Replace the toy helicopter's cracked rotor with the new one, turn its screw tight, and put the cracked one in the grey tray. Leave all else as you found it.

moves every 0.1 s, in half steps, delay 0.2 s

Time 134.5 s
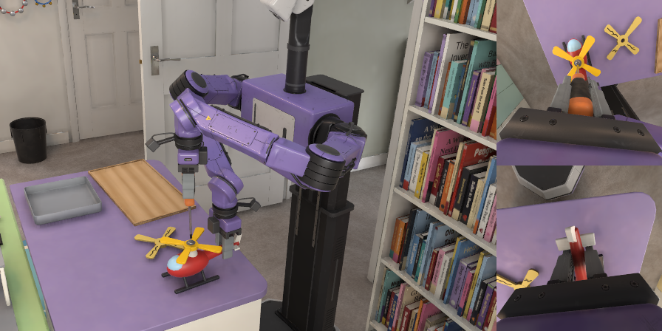C526 R490723572501600501554500416023e460625637 L467668558500600500470500595030e544630530

L505500491500344500500e517450510
L507500492500344500500e516450512
L508500493500344500500e515452513
L507500495500344500500e516450516
L508500498500344500500e514448520
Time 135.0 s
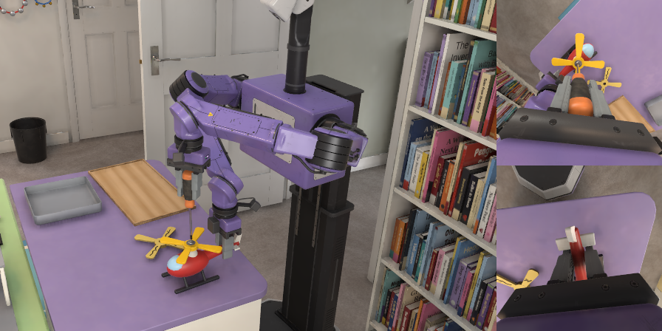C526 R490723572501600501554500416023e460625637 L468668556500600500401500514030e548620532

L509500501500344500500
L511500502500344500500e512450523
L510500503500344500500e510450527
L509500505501344498500e508450530
L505500507501344498500e505446535
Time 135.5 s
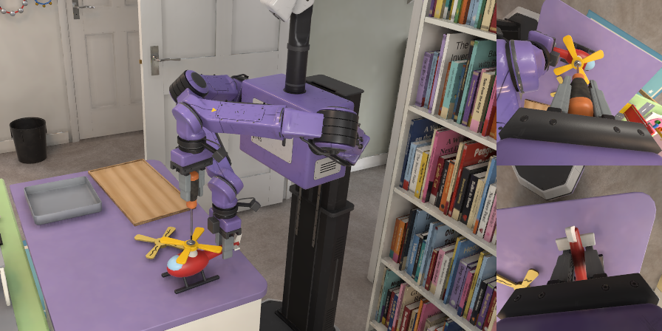C526 R490723572501600501554500416023e460625637 L470668556500600499444499417030e551609536

L504500509500342500500e504444541
L502500508500344500500e501444547
L501502510500344500500
L499500509500344500500e495446557
L495500509500344500500e490448561
